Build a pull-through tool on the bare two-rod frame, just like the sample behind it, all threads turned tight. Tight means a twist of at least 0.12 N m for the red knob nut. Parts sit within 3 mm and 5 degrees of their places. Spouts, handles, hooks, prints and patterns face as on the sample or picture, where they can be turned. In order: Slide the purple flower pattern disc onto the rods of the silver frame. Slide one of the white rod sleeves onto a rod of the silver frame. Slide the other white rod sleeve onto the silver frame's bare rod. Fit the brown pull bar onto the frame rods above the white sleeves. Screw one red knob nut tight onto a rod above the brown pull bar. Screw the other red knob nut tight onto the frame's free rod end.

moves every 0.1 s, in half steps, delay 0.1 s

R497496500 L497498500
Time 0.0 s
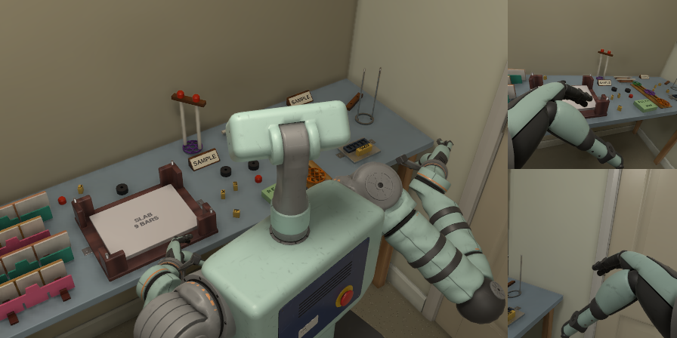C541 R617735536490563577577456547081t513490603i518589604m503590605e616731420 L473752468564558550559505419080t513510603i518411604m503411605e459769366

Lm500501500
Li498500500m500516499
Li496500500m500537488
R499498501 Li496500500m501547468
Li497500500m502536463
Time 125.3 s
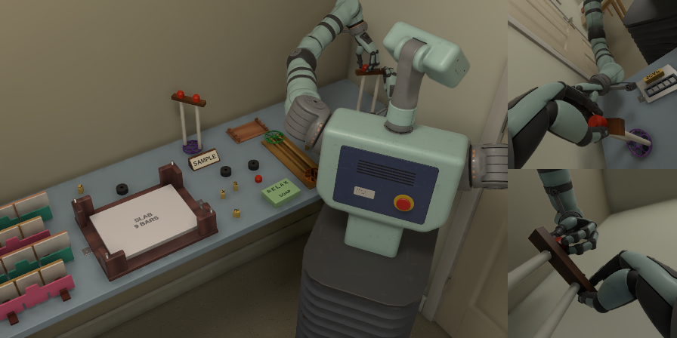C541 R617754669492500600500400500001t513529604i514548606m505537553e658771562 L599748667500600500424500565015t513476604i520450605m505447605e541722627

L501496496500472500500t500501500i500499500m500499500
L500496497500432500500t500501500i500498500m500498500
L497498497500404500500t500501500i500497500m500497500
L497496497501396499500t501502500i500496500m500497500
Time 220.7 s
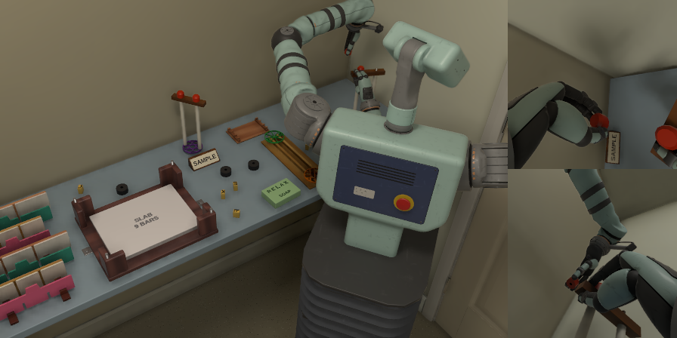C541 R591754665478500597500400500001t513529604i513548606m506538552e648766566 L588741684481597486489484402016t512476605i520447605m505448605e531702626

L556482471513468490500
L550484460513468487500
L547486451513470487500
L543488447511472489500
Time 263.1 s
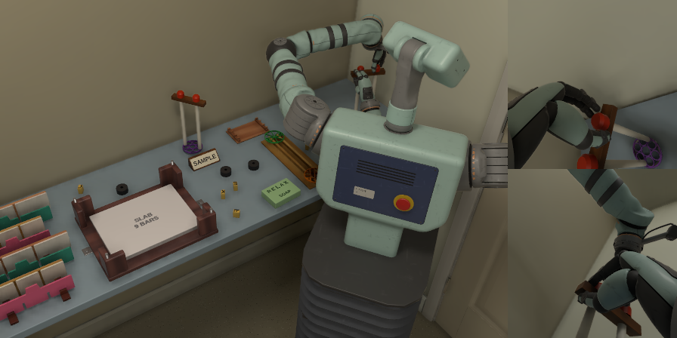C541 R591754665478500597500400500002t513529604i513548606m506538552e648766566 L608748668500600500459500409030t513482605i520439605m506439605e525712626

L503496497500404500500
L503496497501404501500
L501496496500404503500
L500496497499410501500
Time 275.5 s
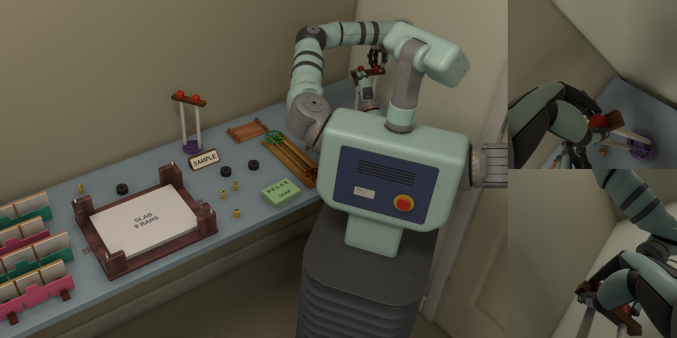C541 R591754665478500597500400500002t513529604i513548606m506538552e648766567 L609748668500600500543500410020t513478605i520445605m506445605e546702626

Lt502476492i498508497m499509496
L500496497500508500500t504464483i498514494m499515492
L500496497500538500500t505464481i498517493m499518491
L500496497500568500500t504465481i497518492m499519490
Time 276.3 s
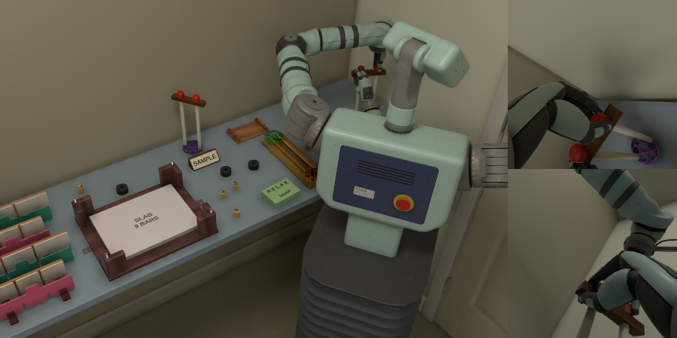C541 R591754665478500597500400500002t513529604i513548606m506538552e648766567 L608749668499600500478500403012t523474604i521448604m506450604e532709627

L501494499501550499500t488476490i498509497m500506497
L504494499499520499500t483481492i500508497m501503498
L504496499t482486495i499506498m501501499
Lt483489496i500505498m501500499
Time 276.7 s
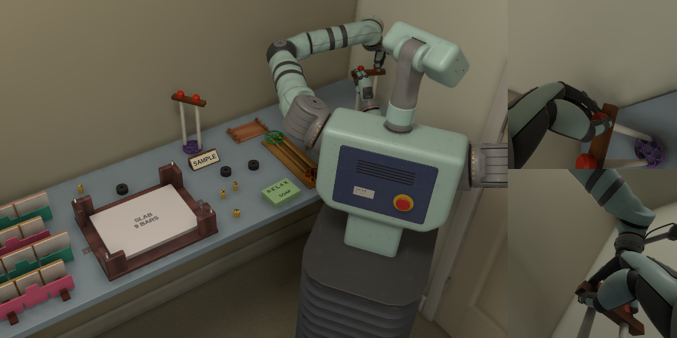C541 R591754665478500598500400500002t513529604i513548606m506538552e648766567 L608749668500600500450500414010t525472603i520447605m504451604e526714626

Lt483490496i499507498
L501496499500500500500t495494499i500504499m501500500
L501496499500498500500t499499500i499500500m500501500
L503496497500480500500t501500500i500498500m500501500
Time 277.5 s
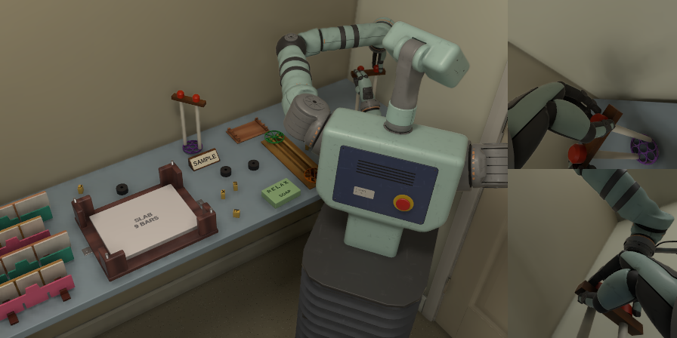C541 R591754665478500598500400500002t513529604i513548606m506538552e648766566 L609749668500600499498499400016t525475604i520444605m504448604e533709627

R500496497 L501494499501450501500t491508500i500495500m501490500
L500496497501484501500t490506500i500497500m501493501
Lt492502500
hold
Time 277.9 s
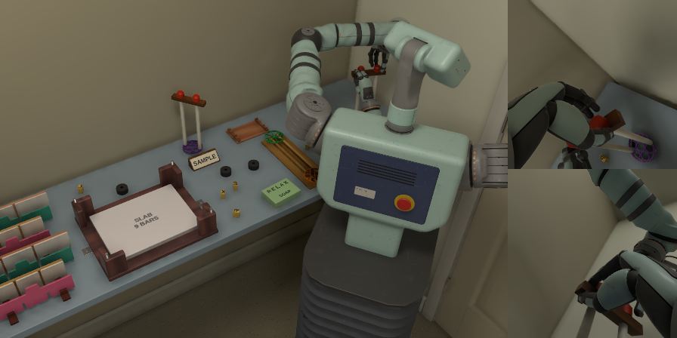C541 R591754665478500598500400500002t513528604i513547606m506538552e648766566 L609748668500600500531500405030t517482604i520439605m505439605e543704626

Lt497500500
hold
Lt499497500i500503500m500503500
Lt499494500i500509500m500504500
Lt500496500i500504500m500504500
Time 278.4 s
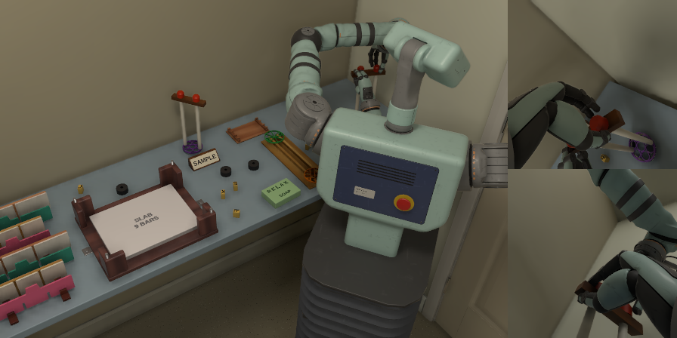C541 R591754665478500598500400500002t513528604i513547606m506538552e648766566 L609748668500600500531500405028t513481604i520440605m505440605e543704626

L501496496t500497500i500505500m500504500
Lt500497500i500504500m500504500
Lm500504500
Lt500497500i500502500m500504500
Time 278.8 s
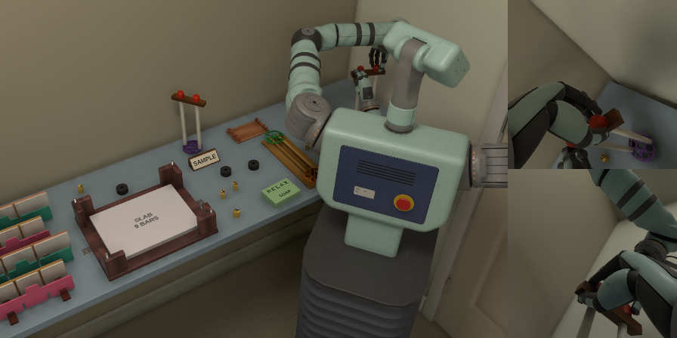C541 R591754665478500598500400500002t513528604i513547606m506538552e648766566 L609748668500600500531500405018t513477604i520447605m505445605e543704626

Lt501491498i499504499m500504499
L500498497t502476491i498511496m500510495
Lt504465482i497518492m499516491
Lt504468484i497516493
Li497517493m499517492
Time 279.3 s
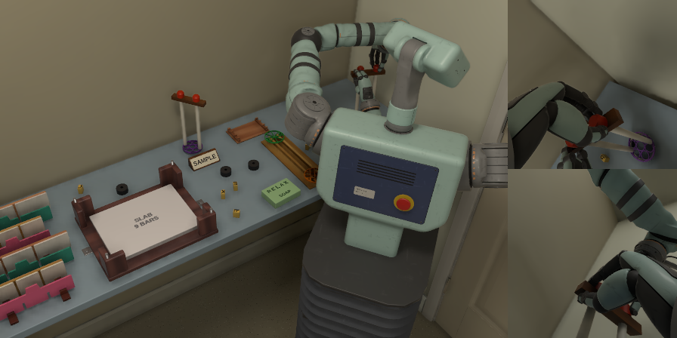C541 R591754665478500597500400500002t513528604i513547606m506538552e648766566 L609748668500600500531500405014t513474604i520449605m505446605e543704626

Lt503470485
Lt503472487i498516494m500515493
Lt502475489i499513495m499513494
L500496497500502500500t501479492i499511496m499511495
L500496497500512500500t501483494i499509497m499509496
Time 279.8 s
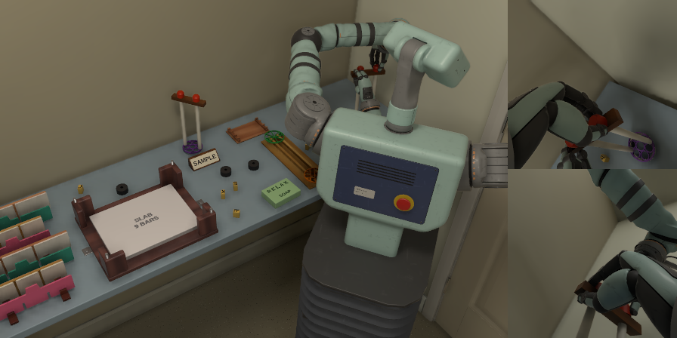C541 R591754665478500597500400500002t513528604i513547606m506538552e648766566 L609748668500600500531500405013t513474604i520449605m506446605e543704626

L500496497500536500500t500486495i498507497m500508497
L500496497500556500500t500488497i498507498m500507498
L499496499500564500500t498487496
L499496499501568499500t497483494i499509497m500507497
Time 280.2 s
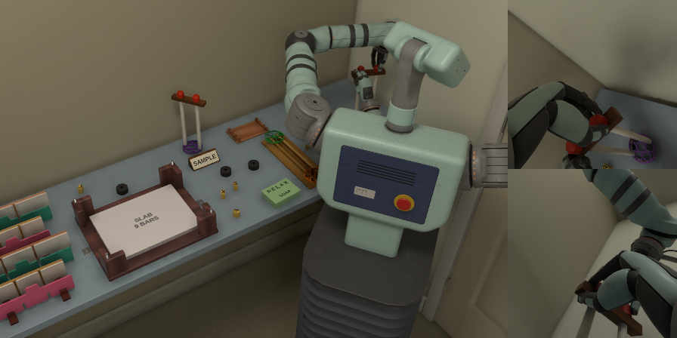C541 R591754665478500598500400500002t513528604i513547606m506538552e648766566 L609748668500600500507500400014t516475604i520448605m505448605e537707627

L500496497501568499500
R501498496 L501496499500558500500t493483494m500505498
L501496499500534500500t491481493i499509497m500506497
L501496499t490480493i498509497m500507497
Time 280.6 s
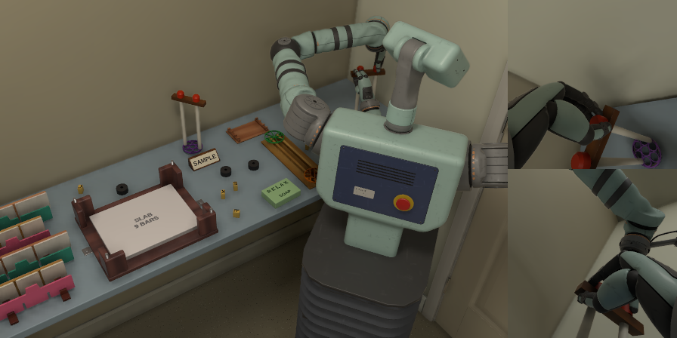C541 R591754665478500597500400500002t513528604i513547606m506538552e648766567 L609748668500600500461500408012t520474604i520450605m504449604e528713626

Lt490482493i499507498
Lt490484494i499506498
R504498496 L500498497t489487495i499505498
R509498494501500504500 L504498496500500503500t489488495i499504498m501506497
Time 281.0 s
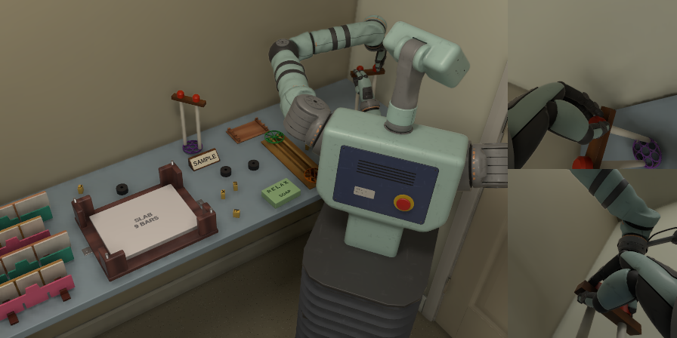C541 R590754665478500597500400500002t513528604i513547606m506538552e648766567 L609748668500600500456500410010t519472604i520452605m504448605e527713626

R513498493503500506500e507498502 L510500496503500506500t489490496i499503499m501506498
R516496493501500507500e510496504 L513502496503500506500m501506497
R514496495e508498503 L511500494501500507500t490489496m500508497
R510498496501502504500e503500500 Lt490488496
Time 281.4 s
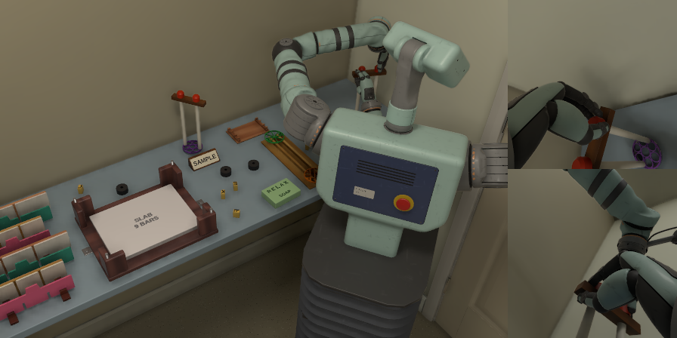C541 R592754664477499597503400499002t513528604i513547606m506538552e649766567 L611749667497600501456500410011t517472604i520451605m505447605e530713627

hold
Lt490488495
R504498496500500500500 Lt490489496
Lt490490496
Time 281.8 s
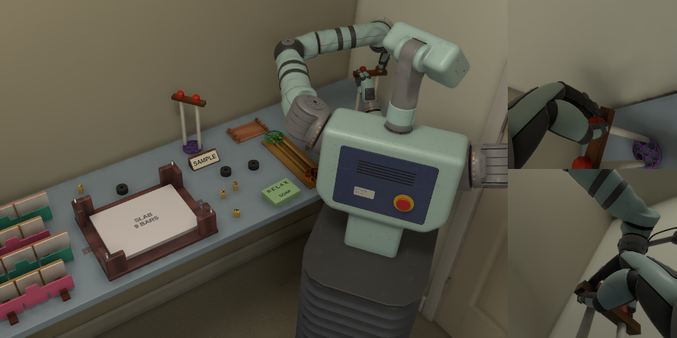C541 R593754664478498597504400499002t514528604i513547606m506538552e649766567 L612749667495600501456499410010t517472604i520451605m505447605e531713627

Li500503499m501508497
Rt502521492i504476488 Lt494494498i500502499m500505498
Rt500505499i501494498 Lt498498500i500501500m500501500
Rt500499500i500501500 Lt500501500i500499500m499499500
Rt500499500i499501500 Li500498500m500498500
Rt500498499i499501499 Lt499502500i500498500m500498500
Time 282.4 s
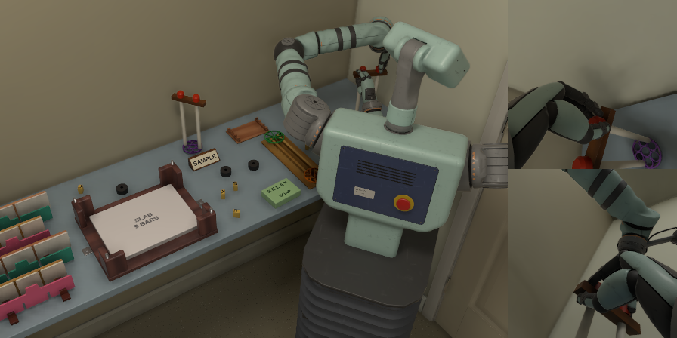C541 R593754664478498597504400499004t514527605i514549606m506538552e650766567 L612749667495600501456499410012t518473604i520450605m505446605e531713627

Rt500498499i499501499 Lt498503500i500497500m500498500
Rt500494500i499507499m500500502 Lt497508500i500491500m500493500
Rt499490500i499514499m500497504 Lt495514500i500485500m501489499
Rt499487500i500520498m500499505 Lt496510500i499486500m501492500
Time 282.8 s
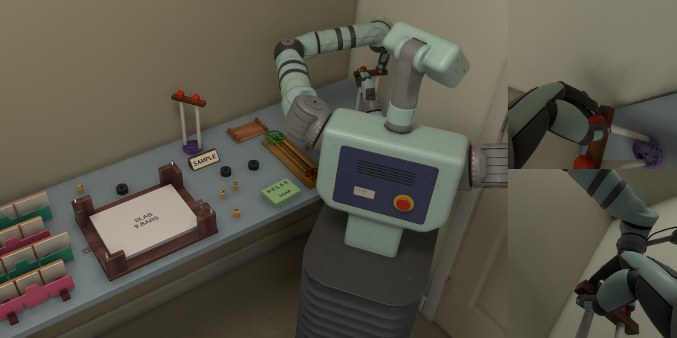C541 R593754664478498597504400499008t514524604i513551605m506538553e650766567 L611749667495600501456499410020t517477604i520446605m504442605e531713627

Rt499492500i500512500m500499506 Lt497505500i500494500m501497500
Rt500496500i500504500m500500505
Ri500498501m500500505 Li500502500
hold
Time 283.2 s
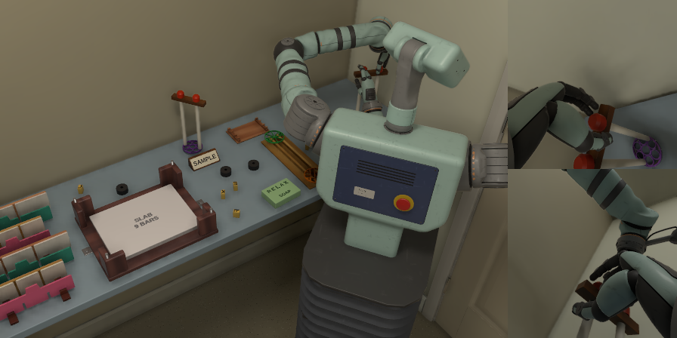C541 R593754664478498598504400499026t512513604i513568605m506536559e650766567 L611749667495600501456499410038t513486604i520434605m505435605e531713627

hold
R503496480e516504496 L503480497
R508496462e534510489 L503462497
R515496444e546522478 L503444494
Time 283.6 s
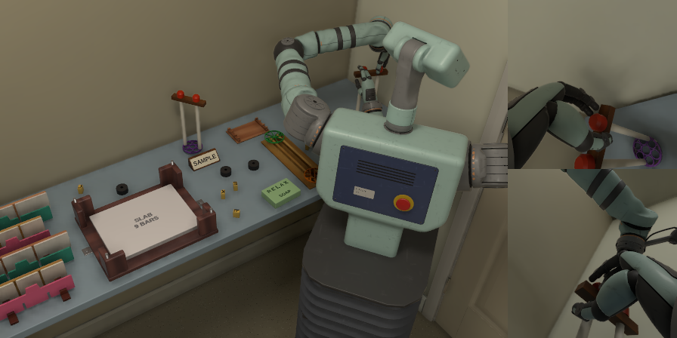C541 R593754663478498598504400499025t513513604i513566605m506536562e651767566 L611748667495600501456499410038t513486604i520435605m506435605e531712627

R518498432e547530465 L503430494
R516498431e544530462 L504428496
R515496435 L503432497
R511498451 L500448497
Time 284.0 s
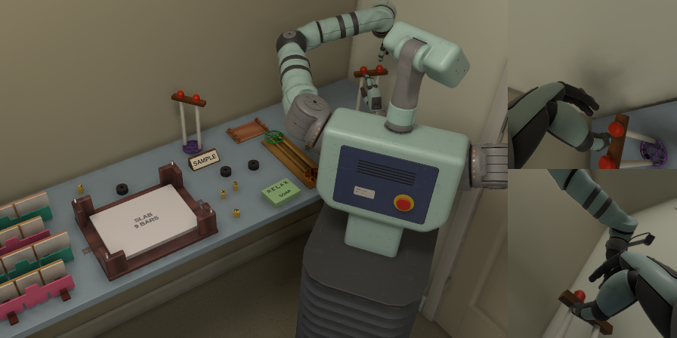C541 R596754650478498598504400499025t513513604i513566605m506536562e661773559 L612734667495600501456499410038t513486604i520435605m506435605e533705626

R506498466 L500464497
R504498482 L501480499
hold
L500498497
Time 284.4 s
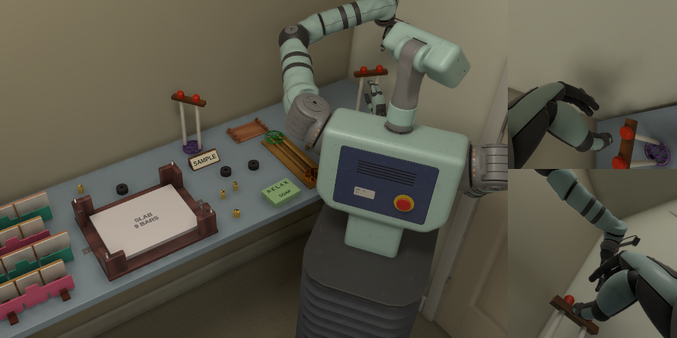C541 R598754642478498598504400499025t513513604i513566605m506536562e666776555 L612727667495600501456499410038t513486604i520435605m506435605e534701626

hold
hold
R500496497
hold
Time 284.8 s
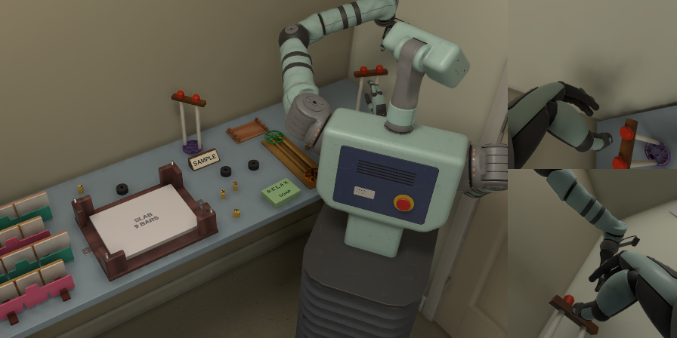C541 R598754642478498597504400499025t513513604i513566605m506536562e666776555 L612727667495600501456499410038t513486604i520435605m506435605e534701626

hold
hold
hold
hold
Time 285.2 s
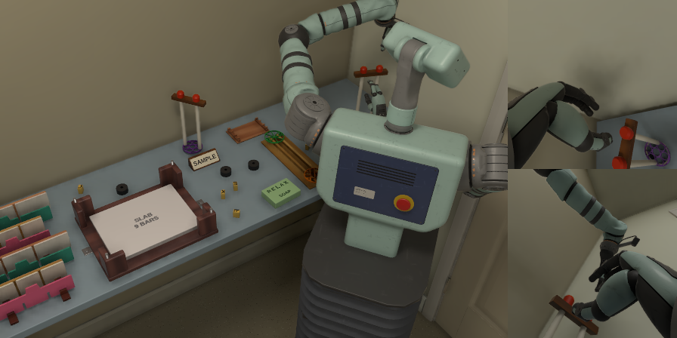C541 R598754642478498597504400499025t513513604i513566605m506536562e666776555 L612727667495600501456499410038t513486604i520435605m506435605e534701626

done
